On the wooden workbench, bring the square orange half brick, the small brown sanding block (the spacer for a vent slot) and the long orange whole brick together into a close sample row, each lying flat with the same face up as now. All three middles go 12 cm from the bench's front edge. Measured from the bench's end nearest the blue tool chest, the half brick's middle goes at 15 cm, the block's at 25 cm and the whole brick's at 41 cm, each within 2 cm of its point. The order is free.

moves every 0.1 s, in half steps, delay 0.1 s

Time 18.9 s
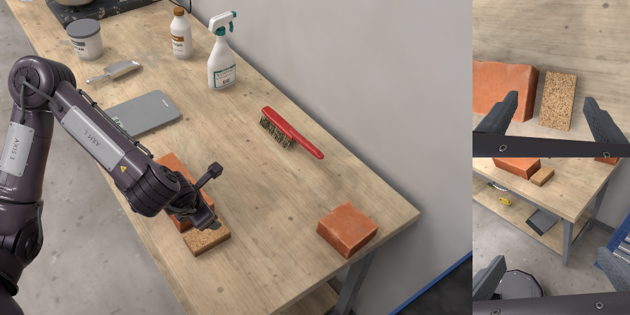C547 R450676280522567571596500471110e391666180 L481711402521588543561523424078e410622410

L497498501
L499496502498500499500
L508492506497498497500
L519486511495498491500
L529480518493498486500e490518522
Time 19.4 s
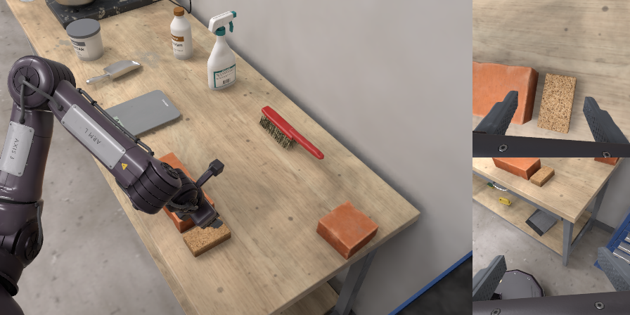C547 R449676280522567571596500471110e391666180 L483710403522588542562521424078e409622410

L537474525492498483500e488526532
L543468535490496478500e484532535
L548462544489494475500e481538537
L551458552488494473500e482548540
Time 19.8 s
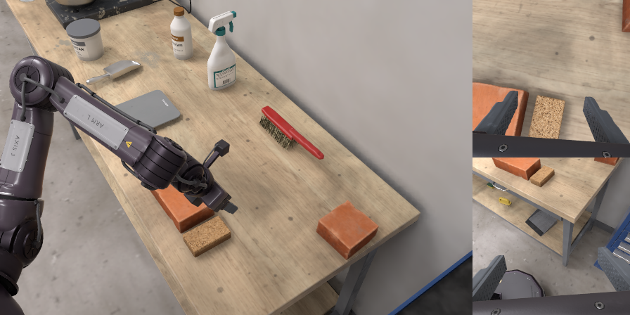C547 R450676280522567571596500471110e391666180 L492704409534587536565506425078e406628417

L553458563489492471500e483556543
L553462572489490471500e487566543
L550468580488490473500e493574541
L547478585488488473500e499582537
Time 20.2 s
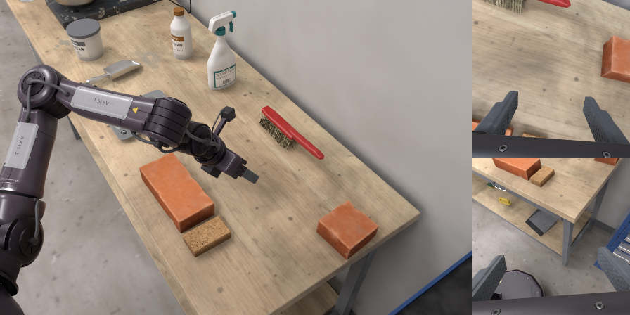C547 R449676280522567571596500471110e391666180 L504696424549582531569485429078e401640426

L544490586489486475500e507588532
L543504583490486478500e520592524
L543518574490486482500e528592515
L544534562491488487500e541592507
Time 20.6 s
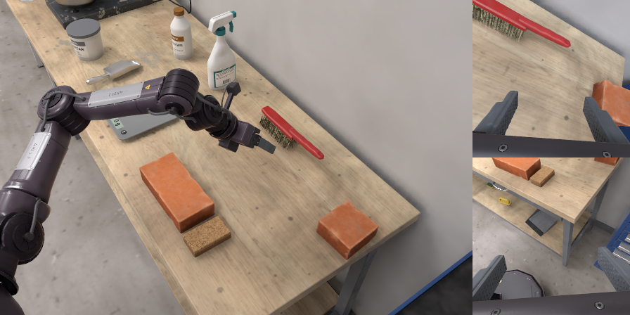C547 R450676281522567571596500471110e391666180 L515695442560575529572467439078e403659433

L548548544493490492500e551592494
L555556525493494497500e563584487
L560560503496496500500e568572476
L566556480497500503500
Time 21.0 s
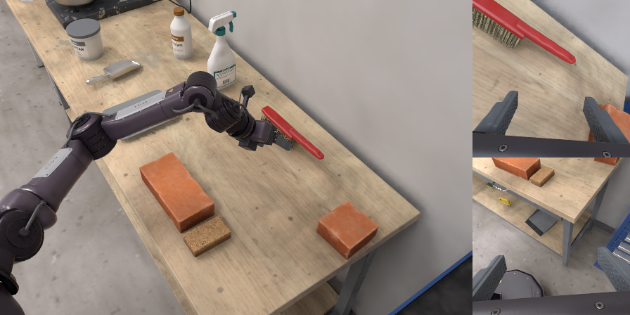C547 R450676281522567571596500471110e390666180 L527707451561575527574460446078e413678433

L566552460499504508500
L568544443500508509500
L567534429504510511500
L562522421506512511500
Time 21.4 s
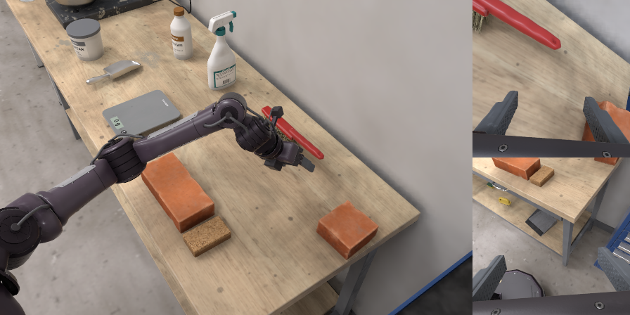C547 R450676281522567571596500471110e390666180 L542718441557579524574464443078e430689423

L557508414508514512500
L550498413510516511500
L543488414511516509500
L536482422511514509500
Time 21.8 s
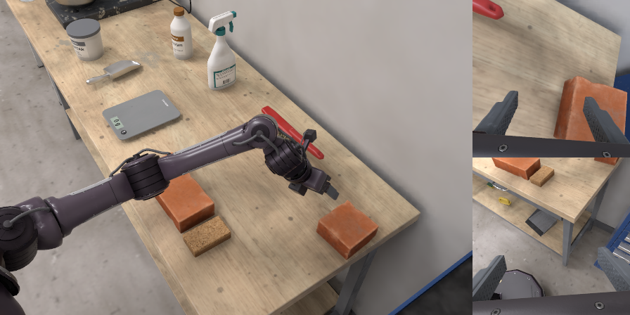C547 R450676281522567571596500471110e390666180 L555720423552582523570475433078e446688410

L528478429511514509500e544482441
L522476437510512507500
L518478447511510505500
L512480459509508504500
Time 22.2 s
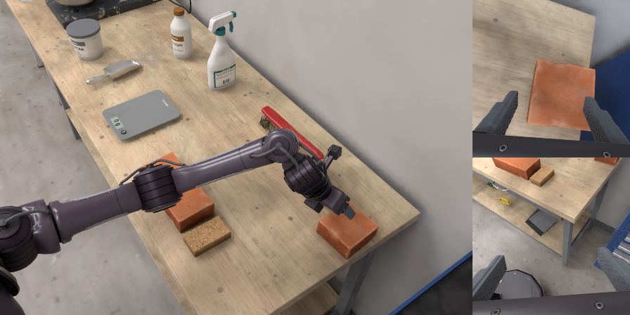C547 R450676281522567571596500471110e391666180 L562716408549584525564485424078e455684398

L505484469505506502500
L502488481504504502500
L500492491
hold
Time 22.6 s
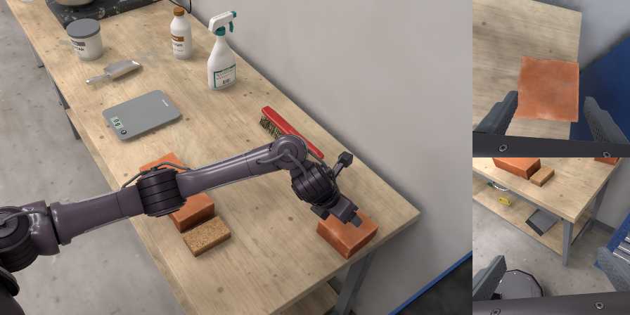C547 R450676280522567571596500471110e390666180 L564713402548584526561489421078e458681393

hold
hold
L496498498
L495498498
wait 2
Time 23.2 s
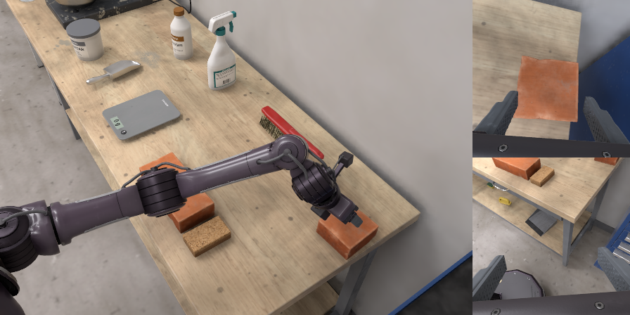C547 R450676280522567571596500471110e390666180 L564713402548584526561489421078e458681393

L495502498500500500532
L495516498
L496532498
L498538499
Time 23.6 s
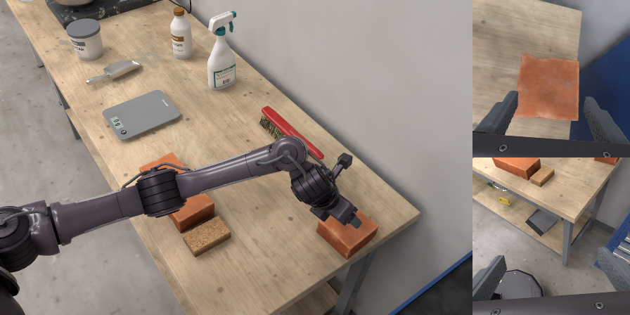C547 R450676280522567571596500471110e390666180 L563715402548584526561490421078e458682394

L496538498
L496522498
hold
hold
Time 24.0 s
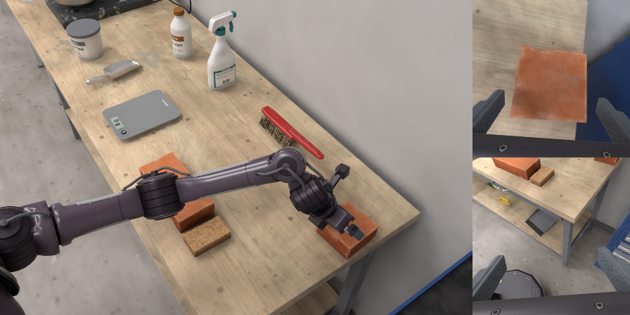C547 R450676281522567571596500471110e390666180 L563722402548584526561489421110e457686395

hold
hold
L498510504
L501522507
L502526505
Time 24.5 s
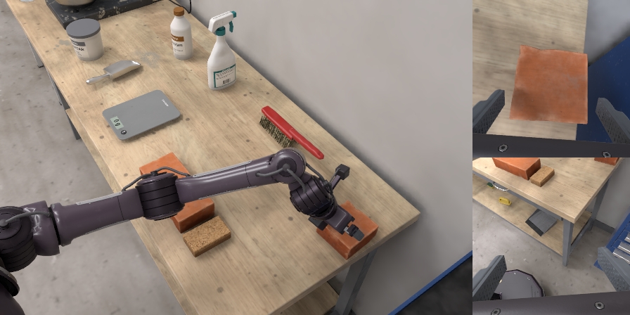C547 R450676280522567571596500471110e390666180 L564724403548584526561489421110e456686395

L500522500
L501512492501500498500
L503504488503500499500
L502508490505500502500
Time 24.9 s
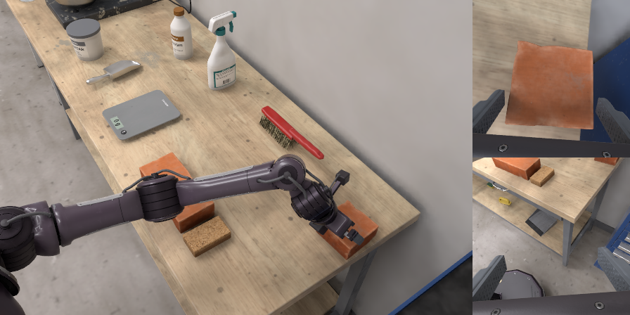C547 R450676281522567571596500471110e390666180 L565728403549583526561490421110e456688395

L498518495508500506500
L496528498509500509500
L495532502509500509480
L495522502506500505500
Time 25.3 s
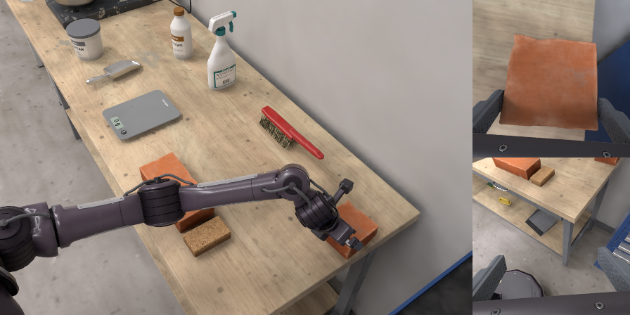C547 R449676280522567571596500471110e390666180 L565733402544584532561498421110e458688392

L496508500
L496500500
hold
hold
hold
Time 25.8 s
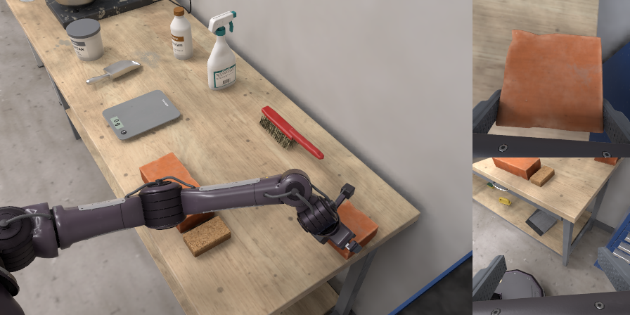C547 R450676280522567571596500471110e390666180 L565735402543584533561500421108e458688391

hold
L475500493
L452500485
L432502480500502500500
L427500478
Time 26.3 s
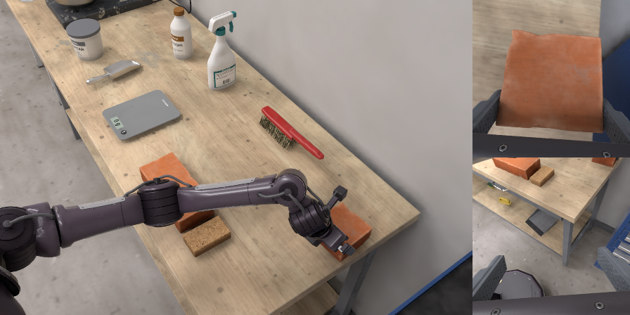C547 R450676281522567571596500471110e390666180 L559735400543584533561500421108e456691394

L438500481500502500500
L458498485e489506515
L468498488e492480523
L471494487501502498500e493450530
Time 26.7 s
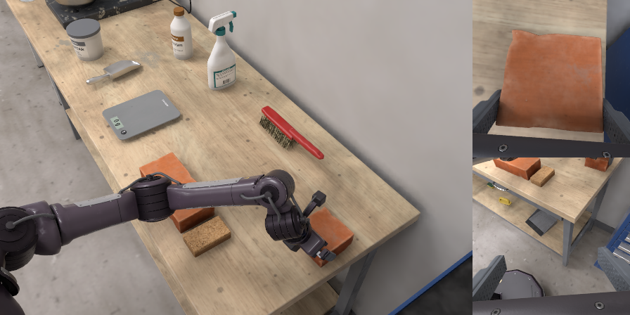C547 R450676281522567571596500471110e390666180 L548735397544584533560500420108e451697401

L461498489500500500500e487436538
L441498484500500500500e480432539
L424498479e472438542
L419500476500502500500e470448537
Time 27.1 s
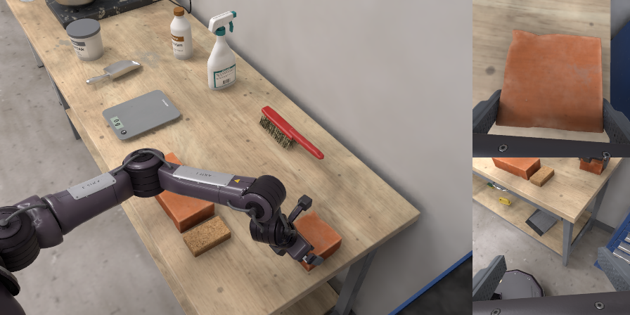C547 R450676281522567571596500471110e390666180 L539735394545583532559500419108e447684410

L420500477e472452527
L423500476499502502500e478454521
L424500474e480456515
L423500476499502502500e478460514
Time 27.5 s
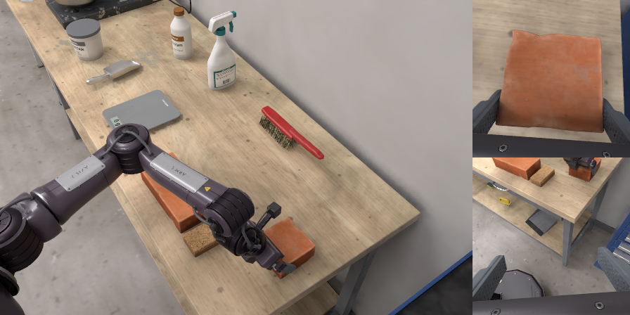C547 R450676281522567571596500471110e391666180 L522735389545583532558500418108e439673418

L423500476e480460511
L423502476e484460506
L423502476499502502500e486462502
L423502476e487460499
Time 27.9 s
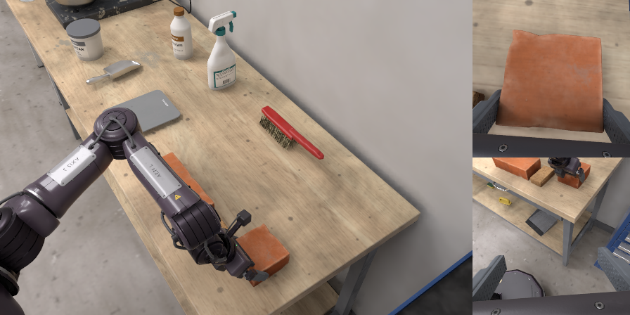C547 R450676280522567571596500471110e391666180 L505735384546583531557500418108e434664421

L425502477e491462496
L435502479e494466495
L448502483499502502510e496474494
L471502491e498482495
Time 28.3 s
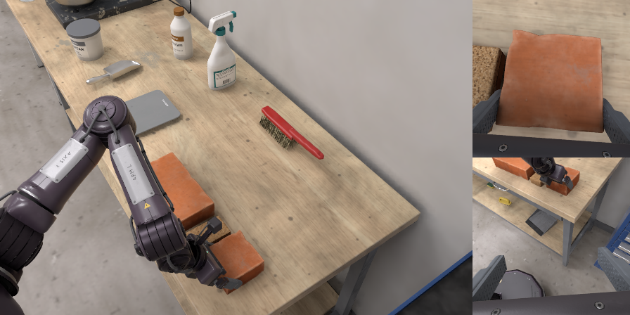C547 R449676280522567571596500471110e391666180 L491735379546583531556500417108e431656421

Le502492495
hold
hold
hold
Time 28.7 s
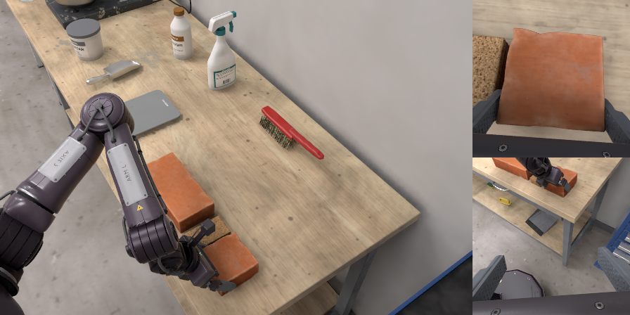C547 R450676280522567571596500471110e391666180 L488736379546583531555500417110e430654421

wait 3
L498498499
hold
L500498500
hold
